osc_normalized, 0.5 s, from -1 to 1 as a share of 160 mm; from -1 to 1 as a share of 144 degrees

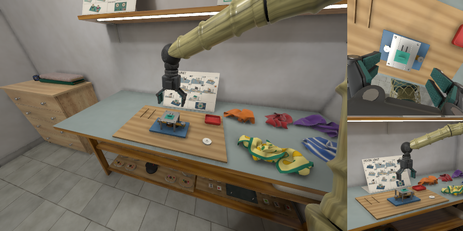R 695 -70 188, -1 1 -100, -38 -93 0, 112. Base. Head -7 32. Camera 139 -12 466, 84 -10 -54, -12 -99 0

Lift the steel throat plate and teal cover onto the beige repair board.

[0.034, -0.018, -0.048, 0.001, 0.000, -0.008, -1.00, 0.000, 0.000, 0.000, 0.000, 0.000]
